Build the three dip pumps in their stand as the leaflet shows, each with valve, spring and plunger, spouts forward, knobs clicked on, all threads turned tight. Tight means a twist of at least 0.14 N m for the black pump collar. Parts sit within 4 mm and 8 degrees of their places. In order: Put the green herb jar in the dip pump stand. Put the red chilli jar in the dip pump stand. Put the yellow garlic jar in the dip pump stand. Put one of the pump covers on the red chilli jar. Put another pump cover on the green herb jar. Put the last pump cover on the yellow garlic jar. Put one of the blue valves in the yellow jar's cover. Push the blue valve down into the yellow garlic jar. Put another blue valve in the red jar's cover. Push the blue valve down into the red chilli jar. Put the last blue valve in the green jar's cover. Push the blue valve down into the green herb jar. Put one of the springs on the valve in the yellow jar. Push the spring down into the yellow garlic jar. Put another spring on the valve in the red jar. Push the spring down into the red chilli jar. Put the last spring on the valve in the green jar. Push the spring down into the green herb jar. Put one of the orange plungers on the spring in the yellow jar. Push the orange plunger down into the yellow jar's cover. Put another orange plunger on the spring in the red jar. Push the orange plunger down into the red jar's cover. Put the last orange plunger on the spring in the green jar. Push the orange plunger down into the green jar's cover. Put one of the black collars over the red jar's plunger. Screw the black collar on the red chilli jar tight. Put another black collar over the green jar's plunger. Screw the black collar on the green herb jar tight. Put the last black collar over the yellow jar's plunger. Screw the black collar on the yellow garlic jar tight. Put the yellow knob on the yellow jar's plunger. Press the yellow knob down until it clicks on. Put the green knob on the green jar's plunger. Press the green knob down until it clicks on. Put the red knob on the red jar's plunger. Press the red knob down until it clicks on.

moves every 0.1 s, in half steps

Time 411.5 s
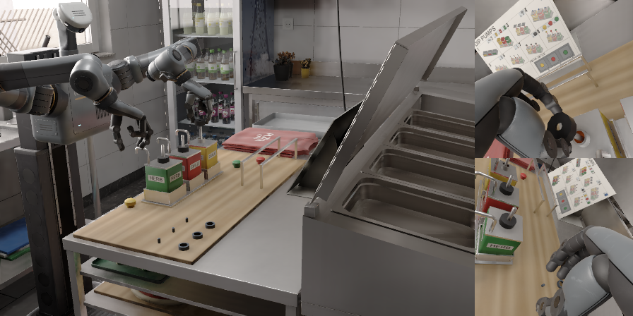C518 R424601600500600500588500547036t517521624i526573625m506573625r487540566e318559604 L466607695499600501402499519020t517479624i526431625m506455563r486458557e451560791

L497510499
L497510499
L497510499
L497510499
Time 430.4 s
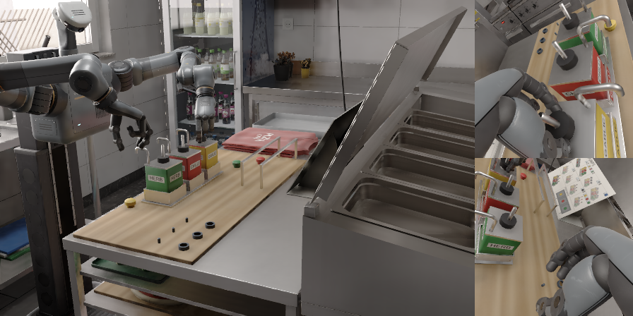C518 R424601600500600500588500547036t517521624i526573625m506573625r487540566e318559604 L467623695500600502502498600019t517478623i526430625m506456566r487459558e448571805

L499500498499598503500
L497500499498604504500
L497500499499600503500
L497500499499562503500
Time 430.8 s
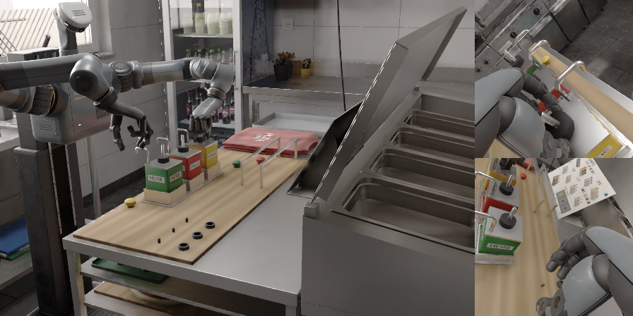C518 R424601600500600500588500547036t517521624i526573625m506573625r487540566e318559604 L467623694500600501569499573019t516478623i526430625m506456564r487458556e454580791

L499500498501522502500
hold
Lt501493499i499510498m500499500r500499500
Lt501496500i499507499m500499501r500499501
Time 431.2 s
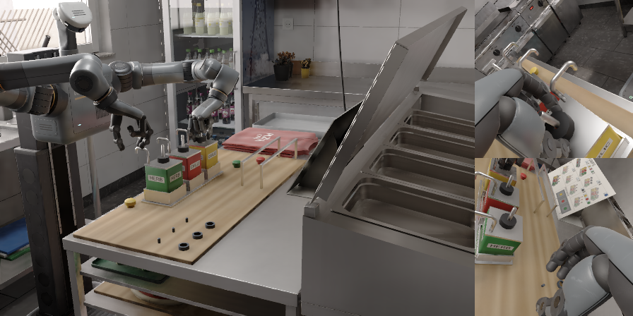C518 R424601600500600500588500547036t517521624i526573625m506573625r487540566e318559604 L466623694499600501575500566019t516478623i526430625m506456563r487458556e455581788

Lm500500502r500500502
hold
L501502502t501495499m500501502
hold
L501502502
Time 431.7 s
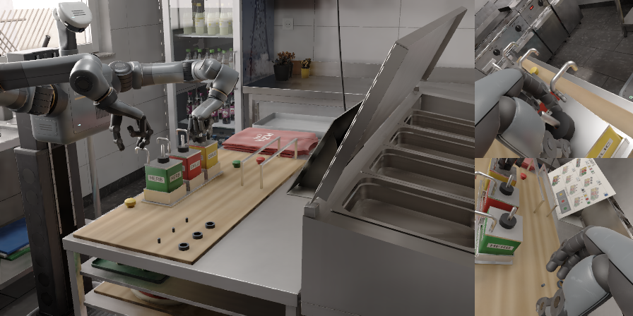C518 R424601600500600500588500547036t517521624i526573625m506573625r487540566e318559604 L466623694499600501575500566020t516479623i526430625m506456566r487458558e455581788

Lt501494499i499508498
Lt501493499i499509498m500499499
Lt501497499i500504499
L501500502500498500500t500501500i500499500m500501500
L501500502500488500500i500499500m500501501
L499500503500474500500t500502500i500498500e492488526
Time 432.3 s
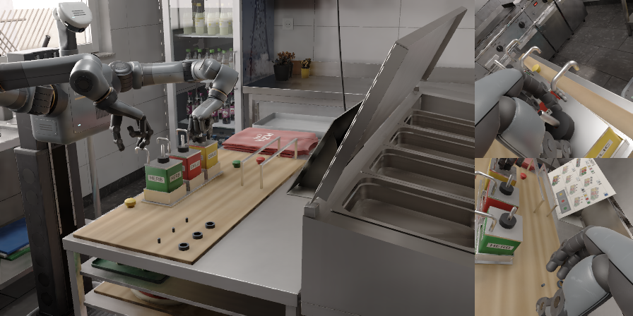C518 R424602600500600500588500547036t517521624i526573625m506573625r487540566e318559604 L467623694499600501571500570021t516480623i526428625m506456566r487458558e455581789

L499500503499446498500t500503500i500498500
L502500503501414497500t500504500i500497500
L502498503501400497500i500496500m500500503r500501503
L502498503501402497500m500500506r500501505
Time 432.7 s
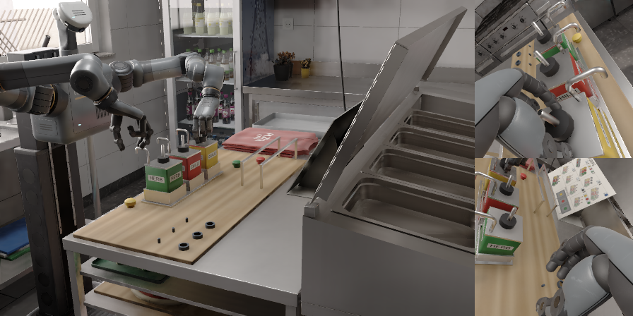C518 R424601600500600500588500547036t517521624i526573625m506573625r487540566e318559604 L467623695500600502516498599027t516484623i526424625m506456568r487459560e450575801

L501498502499406498500m500500506r500501506
L498500501499408498500t501500500m500500505r500501505
L497500502499406498500
L498500504501400497500m500500502r500500502e510520485
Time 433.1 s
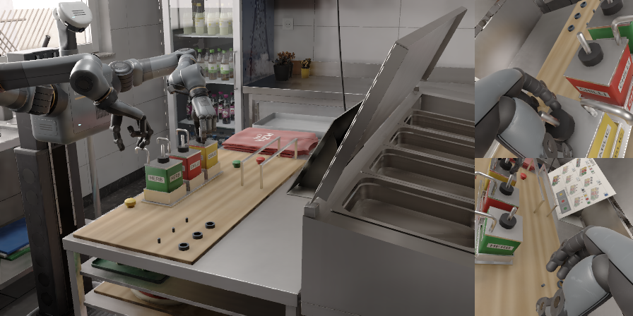C518 R424601600500600500588500547036t517521624i526573625m506573625r487540566e318559604 L467623696499600502449498586028t517484623i526423625m506457574r487460566e446573807

L498500504501394497500r500500501
L498500501501390497500
L498498501502390496500
L498498501502424496500
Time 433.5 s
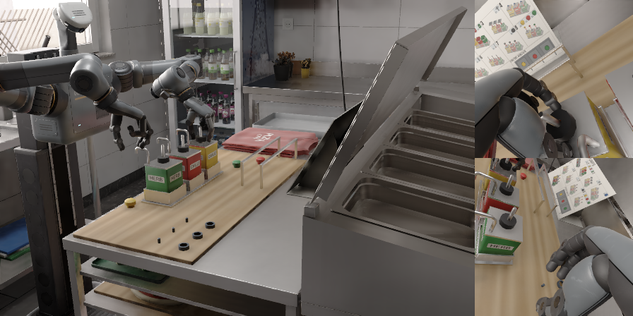C518 R424601600500600500588500547036t517521624i526573625m506573625r487540566e318559604 L466623696499600501403499525028t517484623i526423625m506457575r487460566e453578795

hold
L498500501502494499500
L499500503
hold
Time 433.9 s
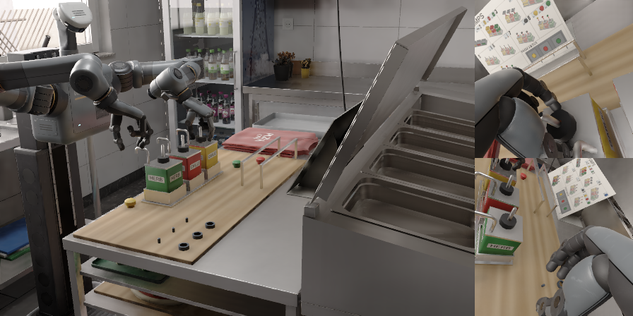C518 R424601600500600500588500547036t517521624i526573625m506573625r487540566e318559604 L466622696500600501402500518028t517484623i526423625m506457575r487460566e454579791

Lt500498500i500503499
Lt500495500i500506499
L499500498500502500500i500505500
L499498498t500496500i500504500
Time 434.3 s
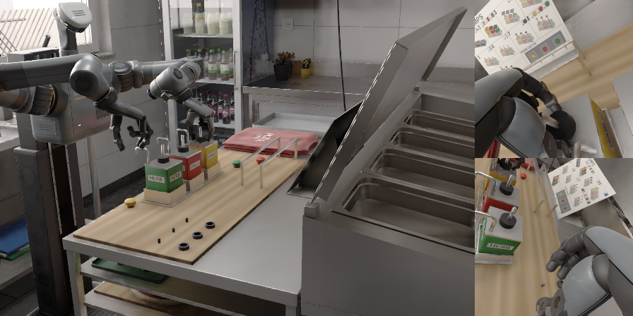C518 R424601600500600500588500547036t517521624i526573625m506573625r487540566e318559604 L466623696500600501402499519021t517480623i526428625m506457575r487460566e454579791

L501498497t500496500i500504500
L501498497500502500500t500499500i500502500
L499500498500504500500t500494499i499505499m500500499r500500499
L500500500500514500500t501490498i499509498m500500497r500500497e496494516
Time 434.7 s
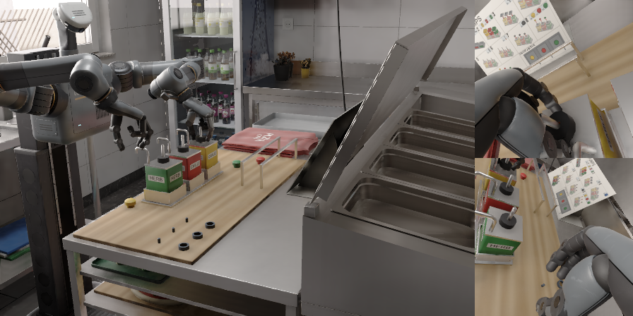C518 R424601600500600500588500547036t517521624i526573625m506573625r487540566e318559604 L466622696500600501402499522020t516479623i526429625m506457574r487460566e454579791

L502500499498530501500t501489498i499510497
L502500499499560503500t501488498i499511497m500500497r500500497
L501500497499590503500t502488498m500500497r500500497e469486566
L501500497499604503500m500500497
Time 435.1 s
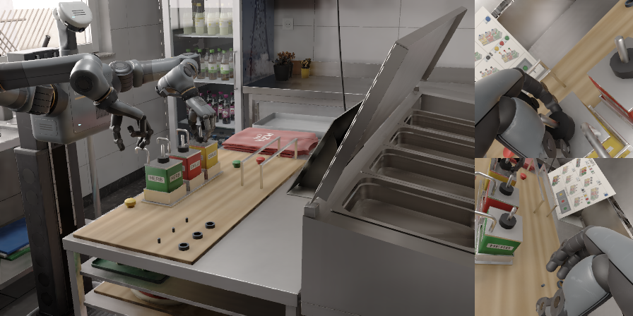C518 R425601600500600500588500547036t517521624i526573625m506573625r487540566e318559604 L467623695499600502426498567019t516478623i526430624m506456570r487460562e450577801

L501500497497604502500m500500497r500500497
L502500496497600502500i499511498m500500497r500500497
L501500497499594503500
L500500496499594503500m500500497r500499498
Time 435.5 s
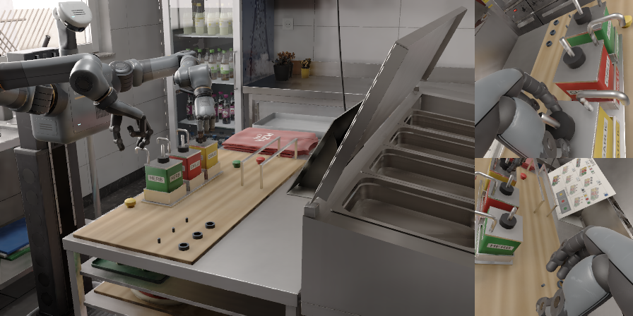C518 R424601600500600500588500547036t517521624i526573625m506573625r487540566e318559604 L467623695500600502490498599019t516478623i526430625m506456567r487460559e447574806

L498500497499598503500
L498500497499600503500
L495500496499606503500m500499498r500499499
Re500502500 L495498496499602503500e532524419
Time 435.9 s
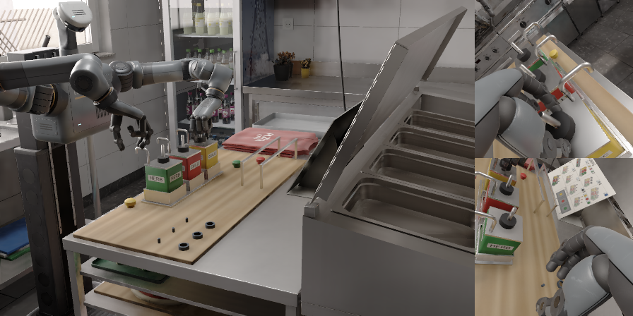C518 R424601600500600500588500547036t517521624i526573625m506573625r487540566e318559604 L467623694500600501561500579019t516478623i526430625m506456564r487458557e453580795

L496498498499566503500
hold
hold
hold
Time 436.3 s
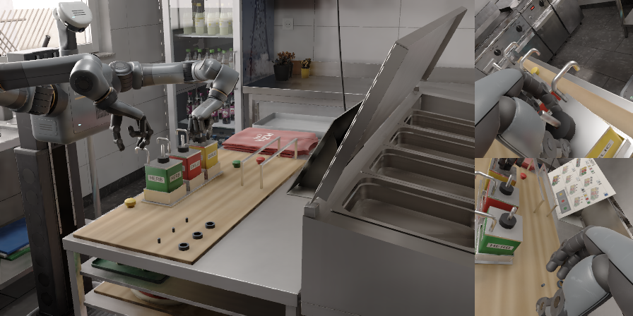C518 R424601600500600500588500547036t517521624i526573625m506573625r487540566e318559604 L466623694499600501575500566019t516478623i526430625m506455564r487458557e455582788

hold
L499500498500502500500
Lt501494499i499506499
L498498501500498500500t500499500i500499500
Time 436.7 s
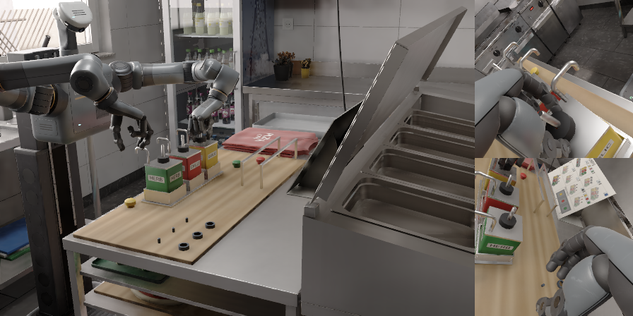C518 R425601600500600500588500547036t517521624i526573625m506573625r487540566e318559604 L466623693499600501576500566020t516479623i526430625m506455564r487458557e455582788

L498498501500488500500t500501500
L498498501500476500500t500501500i500498500
L498500501502450499500t500502500i500498500
L502500503502416496500t501502500i501497500e473472569
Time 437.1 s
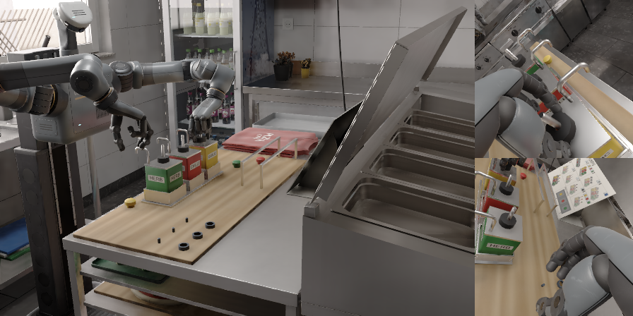C518 R425602600500600500588500547036t517521624i526573625m506573625r487540566e318559604 L466623693499600502554499584023t515481624i526428625m506455564r487458557e454580793

L503500505501400497500t501504500i500496500
L501498506499398498500
L500500504499402498500t500501500m500501505r500501504
L501500502501406497500i500499500m500502507r500501505
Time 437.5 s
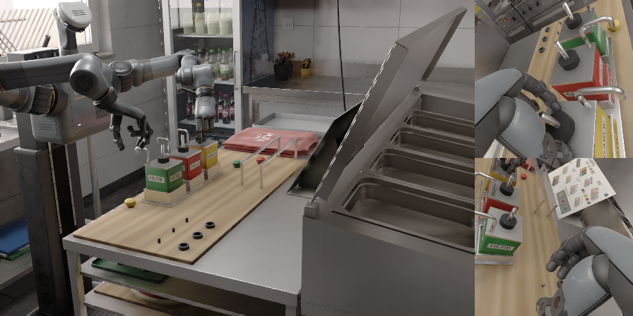C518 R424601600500600500588500547036t517521624i526573625m506573625r487540566e318559604 L467622695499600502482498598027t516484624i526424625m506456566r487459559e447574805

L498502501501406497500t500499500m500501509r500501505e497508506
L499500503501400497500r500501505
L498500504501394497500t501500500m500499504r500501505
L498498504500390496500m500499502
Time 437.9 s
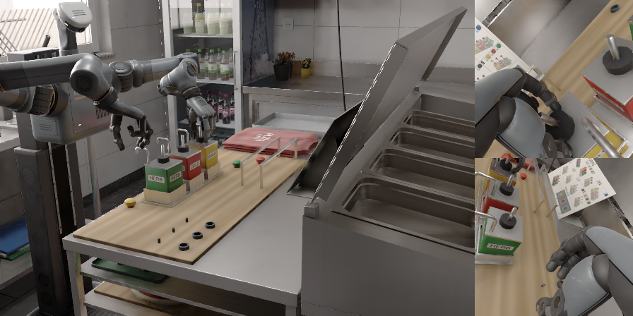C518 R424601600500600500588500547036t517521624i526573625m506573625r487540566e318559604 L466622695499600501419498559027t517483624i526424625m506457574r487460565e449576803

L498500501501392495500
L498500501502426496500m500500501e526498432
L500498500502468499500
hold
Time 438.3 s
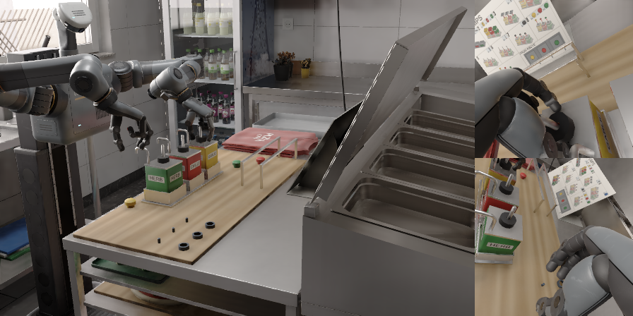C518 R424602599500600500588500547036t517521624i526573625m506573625r487540566e318559604 L466622695499600501402499519027t517483624i526424625m506456575r487460567e454577791

L499500503
hold
hold
Lt500496500i500505500
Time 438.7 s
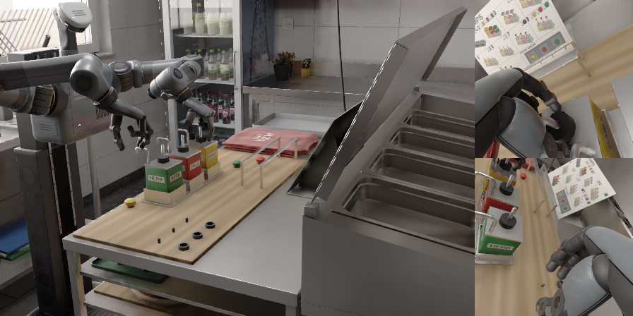C518 R424601600500600500588500547036t517521624i526573625m506573625r487540566e318559604 L466622695499600501402499519027t517483624i526424625m506456575r487460567e454577791

L500502500500502500500t500495500
Li500505500
L502502503500502500500t500496500i500506500
L501500502t499500500i500501500
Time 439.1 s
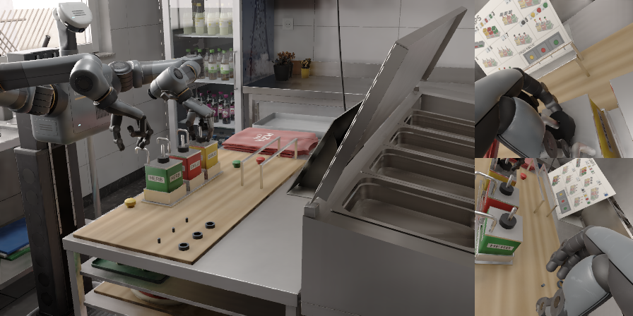C518 R424601600500600500588500547036t517521624i526573625m506573625r487540566e318559604 L466623695499600501402499520020t517480624i526430625m506456575r487460567e454577791

L500500500500504500500t500496499i500505499m500500499r500500499
L500500500500518500500t500491498i499509497m500500497r500500497
L501500502500536500500t501488498i499512497
L502500499499566503500m500500497r500500497
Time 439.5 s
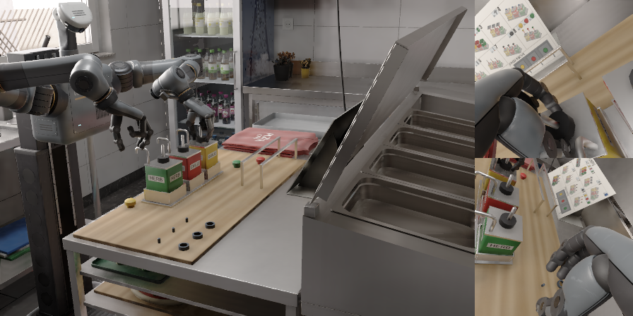C518 R424602600500600500588500547036t517521624i526573625m506573625r487540566e318559604 L466623695500600501408499539018t517478623i526431625m506456572r487460564e453577795

L502500499499594503500t501488498m500500497r500500497
L502500499498604501500m500500497r500500497
L501500497498602504500m500500497r500500497e477478536
L501498497498598504500i499512497m500500497r500500497
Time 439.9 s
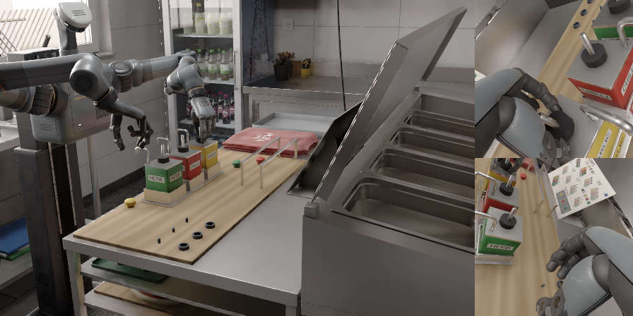C518 R424601600500600500588500547036t517521624i526573625m506573625r487540566e318559604 L467623695499600502460498592018t516478623i526430625m506456568r487460560e447574806

L501500497499594503500
L501500497499594503500m500500497r500499498
L500498496498598504500
L498498497498602504500
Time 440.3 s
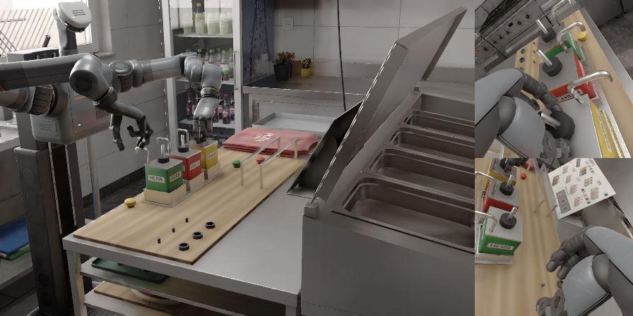C518 R424601600500600500588500547036t517521624i526573625m506573625r487540566e318559604 L467623694500600501530499595018t516478623i526430625m506456565r487459558e450576802

L496498498499608503500t502489498m500499498r500499499
L495498496499598503500
L496498498499558503500
Lr500499499
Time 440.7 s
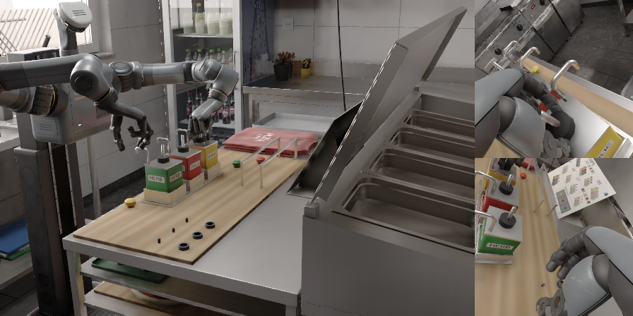C518 R425602600500600500588500547036t517521624i526573625m506573625r487540566e318559604 L466623693500600500575500566019t517478623i526431625m506455564r487458557e455582788

hold
hold
hold
hold
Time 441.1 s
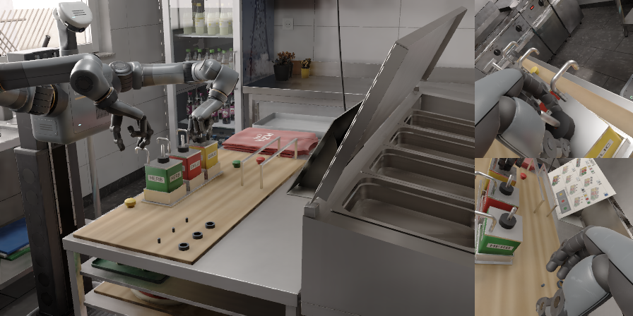C518 R425602600500600500588500547036t517521624i526573625m506573625r487540566e318559604 L466623694499600501575500566019t517478623i526431625m506455564r486457556e455582788

L497496499
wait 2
Lt502490498i499510497
L498496501500496500500t501496499i500505499
L498496501500484500500t500501500i500499500e493486516
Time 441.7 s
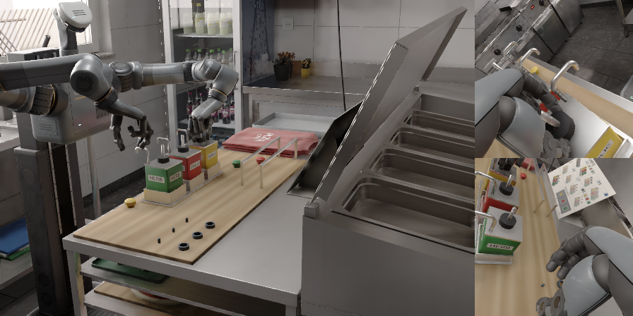C518 R425602600500600500588500547036t517521624i526573625m506573625r487540566e318559604 L466623693499600501574500567019t517478623i526431625m506455564r486457556e455582788

L501496502502466499500t500501500
L502496503501432497500t500501500i500498500
L502500503501404497500t500501500i500498500
L501500506501398497500t500504500i500496500
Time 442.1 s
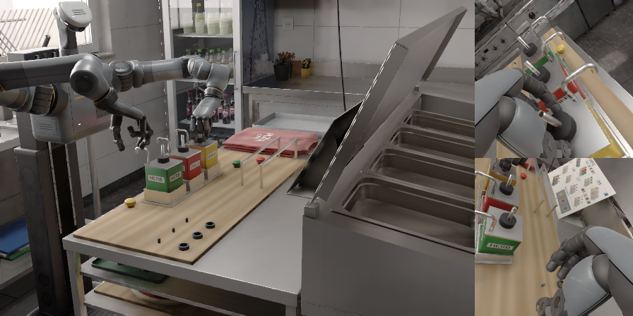C518 R424602600500600500588500547036t517521624i526573625m506573625r487540566e318558604 L467622694500600502536498593022t516480623i526428625m506455564r486457556e451577799

L501500506499400498500i500496500m500501505r500502504
L500500504499404498500m500502507r500501505
L499502503499408498500m500501508r500500506
L498502501501404497500m500500506r500501506e503516498
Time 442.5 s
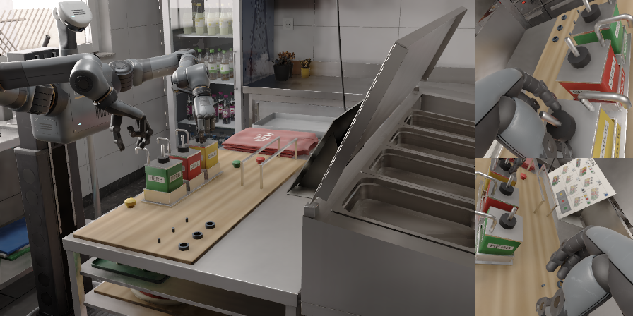C518 R424601600500600500588500547036t517521624i526573625m506573625r487540566e318558604 L467622695499600502466498594027t516484623i526424625m506457570r487458561e447573807

L497500502501396497500m500499504r500501505
L498500504501390497500
L498498501501388497500m500500502r500500502
L498500501501406497500m500500501
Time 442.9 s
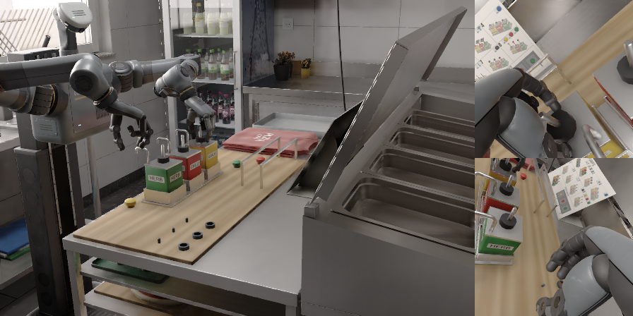C518 R424601600500600500588500547036t517521624i526573625m506573625r487540566e318559604 L466622695499600500409499541028t516484623i526424625m506456574r487460566e452578797

L498498501502448496500
hold
L499500503
hold
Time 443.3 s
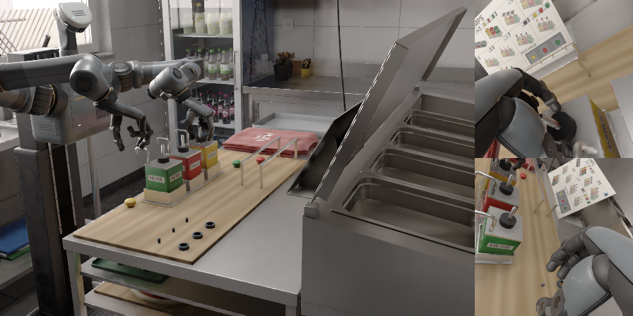C518 R424601600500600500588500547036t517521624i526573625m506573625r487540566e318559604 L466622696500600501402500519027t516484623i526424625m506456575r487459567e454579791

hold
hold
L502502499
L500504500
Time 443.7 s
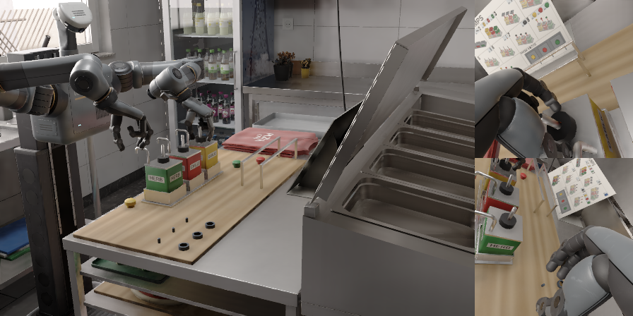C518 R424602600500600500588500547036t517521624i526573625m506573625r487540566e318559604 L466622695500600501402500519027t516484623i526424625m506456575r487459567e454579791

hold
L500500500
hold
Lt501498500i500502500
Lt501495500i500505500
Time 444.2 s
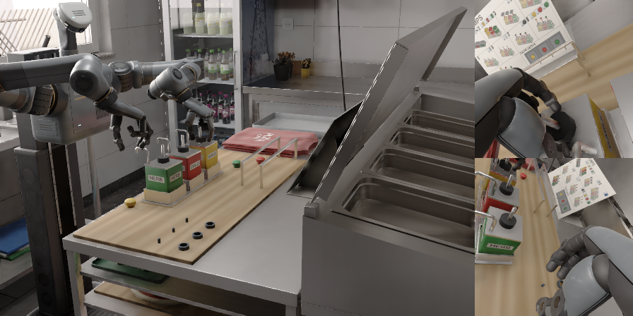C518 R424601600500600500588500547036t517521624i526573625m506573625r487540566e318559604 L466623695500600501402500519026t517483623i526425625m506456575r487459567e454579791

hold
L498498501t500495500i500505500
L498498501500502500500t500496500i500505500
Lt500501500i500501500
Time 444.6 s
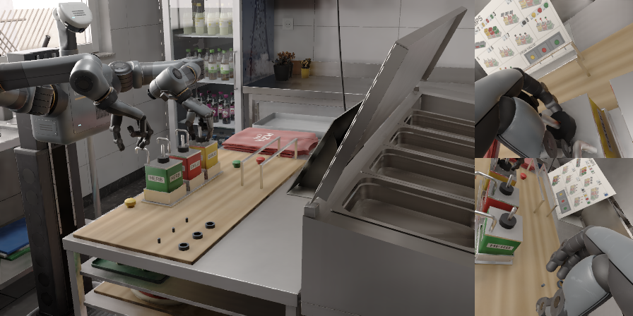C518 R424601600500600500588500547036t517521624i526573625m506573625r487540566e318559604 L466622695500600501402500520020t517479624i526429625m506456575r487459567e454579791

L500500500500504500500t500497500i500505499r500500499
L500500500498514501500t500492499i499509498m500500497r500500497
L500500500499530503500t501488498i499512497
L500500500499560503500i499511497m500500497r500500497e478486550
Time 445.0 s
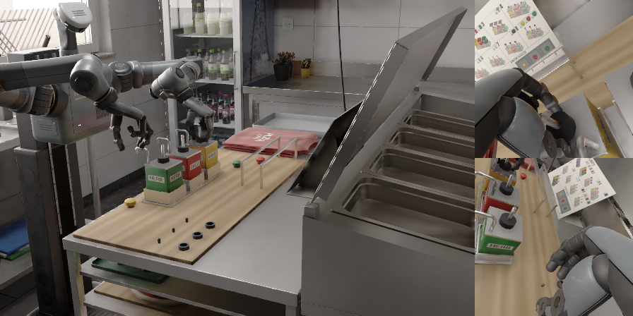C518 R424601600500600500588500547036t517521624i526573625m506573625r487540566e318559604 L466623695499600501407499537018t516478624i526431625m506456572r487459564e453579794

L501500497499590503500t501487498i499513497m500500497r500500497
L501500497498604501500m500500497r500500497
L501500497497604502500m500500497r500500497
L501500497498600504500m500500497r500500497
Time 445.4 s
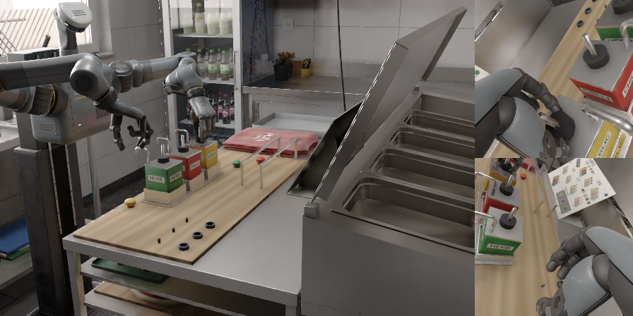C518 R424601600500600500588500547036t517521624i526573625m506573625r487540566e318559604 L466623695500600502457498590018t516477624i526430625m506456569r487459560e447576806

L501500497499598503500
L501500497498596501500t503489498m500500497r500499497
L500500496498598504500
L498500497499602503500m500500497
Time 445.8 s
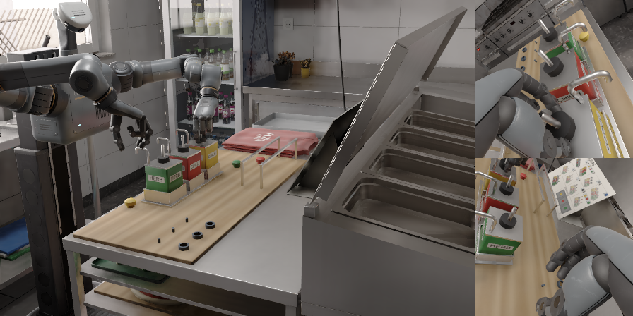C518 R424601600500600500588500547036t517521624i526573625m506573625r487540566e318559604 L467623694499600501528499596018t517478624i526430625m506456566r487458557e450577802

L495500496499606503500m500499498r500499499e535528425
L495498496499600503500
L496498498498562501500
hold
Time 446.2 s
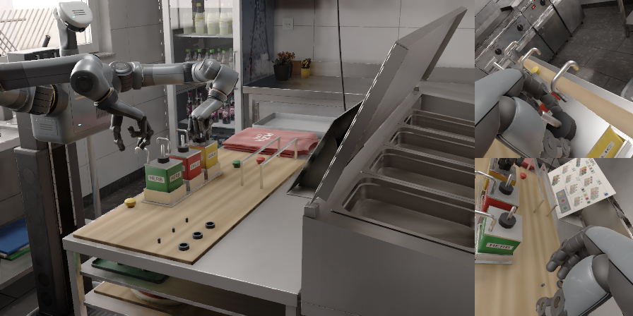C518 R425602600500600500588500547036t517521624i526573625m506573625r487540566e318559604 L466623693499600501575500566019t517478624i525431625m506455564r486458557e455583788

hold
hold
Lt501491498i499509498
L500500500500496500500t501497500i500503500
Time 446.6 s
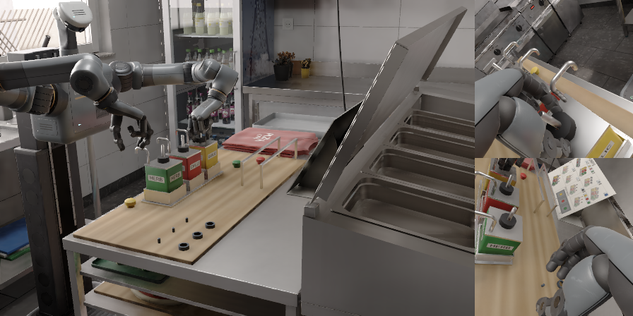C518 R425601600500600500588500547036t517521624i526573625m506573625r487540566e318559604 L466623693500600501575500566019t517479624i526431625m506455564r486458557e455583788

L501500502500482500500t500501500i500499500
L500500504500464500500t500501500i500499500
L502500503502434499500t500502500i500498500e479474556
L502500503501406497500t500502500i500498500
